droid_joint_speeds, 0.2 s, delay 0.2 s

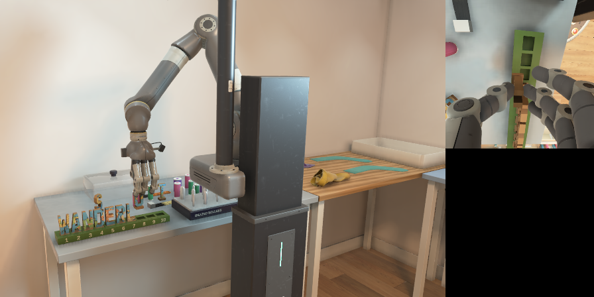R joints 1 29 62 133 -48 46 -107, 259 310 129, -7 0 -100, -100 -6 7, 9, tips 0 -19 177, 30 26 178, 0 13 179, -30 26 178. Torso joints 774. Base. Camera -1005 748 555, 83 -52 -21, -52 -85 2

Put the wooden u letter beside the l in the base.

[-0.14, 0.06, -0.14, 0.03, -0.11, -0.12, 0.17, 1.00, 0.000, 0.000, 0.000, 0.000, 0.000, 0.000, 0.000, 0.000, 0.000, 0.000, 0.000, 0.000, 0.000, 0.000, 0.000, 0.00]
